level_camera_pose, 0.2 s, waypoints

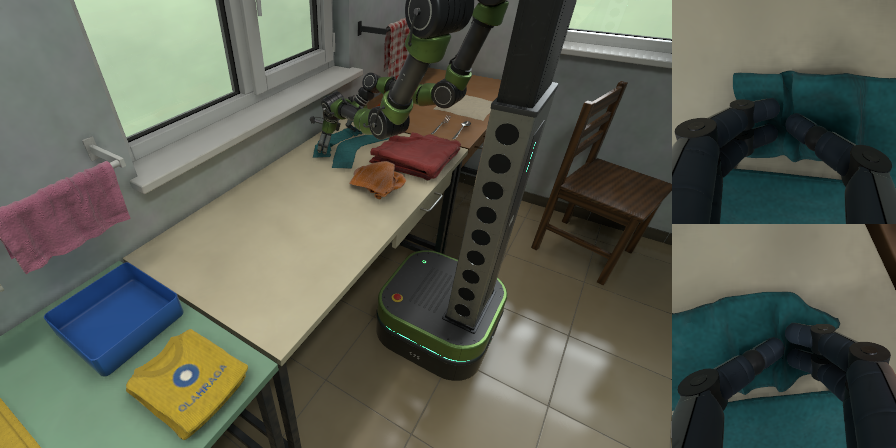R 72 816 1735, -4 96 29, 88 -11 45, 1, tips 0 -9 142, 12 10 144, -12 9 143. L -77 815 1540, -29 96 -5, 17 11 98, 5, tips 0 10 142, 12 -12 145, -12 -12 144. Base. Camera 979, -2 62 78, 100 3 0
R518704684496596529588489545001t500500500i500500500m500500500 L481704635471596495517511598005t500500500i500500500m500500500 B500500500

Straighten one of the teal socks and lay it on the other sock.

R517704683497596529589489545004t500498502i500501501m500502502 L481704636471596495517511598006t500500501i500501500m500501501
